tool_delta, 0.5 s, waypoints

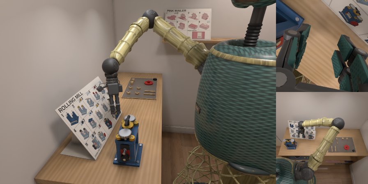R -130 465 745, 6 97 -22, -18 23 96, 50. Base. Camera 624, -1 44 90, 100 1 0

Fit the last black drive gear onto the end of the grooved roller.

R481597502495521528500 B500500499
